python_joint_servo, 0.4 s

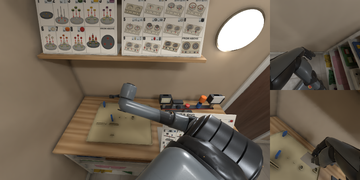R joints 3 43 -20 124 6 -95 73, 504 -316 1129, 1 1 -100, 76 -65 0, 0, tips 16 41 124, 24 56 125, 6 55 125, -13 42 56. L joints -28 6 9 74 61 -34 19, 245 303 725, 26 -76 -60, -49 -64 59, 96, tips 17 13 122, 29 -106 123, 6 -107 125, -18 -107 121. Torso joints 894. Base. Head -40 42. Camera 114 -54 1655, 57 -48 -67, -64 -77 0
right.servo_j([0.058, 0.750, -0.355, 2.170, 0.110, -1.661, 1.272])
right.gripper.move(0.000)
right.move_thumb(0.016, 0.041, 0.124)
right.move_index(0.024, 0.056, 0.125)
right.move_middle(0.006, 0.055, 0.125)
right.move_ring(-0.013, 0.042, 0.056)
left.servo_j([-0.482, 0.113, 0.162, 1.288, 1.070, -0.601, 0.337])
left.gripper.move(0.096)
left.move_thumb(0.017, 0.013, 0.122)
left.move_index(0.029, -0.106, 0.123)
left.move_middle(0.006, -0.107, 0.125)
left.move_ring(-0.018, -0.107, 0.121)
torso.move(0.894)
base.move(0.000, 0.000, 0.000)
head.move(-0.697, 0.732)

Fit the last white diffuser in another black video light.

right.servo_j([-0.162, 0.857, -0.024, 2.332, 0.280, -1.631, 1.112])
right.move_thumb(0.020, 0.067, 0.112)
right.move_index(0.023, 0.043, 0.120)
right.move_middle(0.006, 0.042, 0.118)
right.move_ring(-0.013, 0.042, 0.057)
left.servo_j([-0.481, 0.113, 0.162, 1.286, 1.069, -0.600, 0.337])
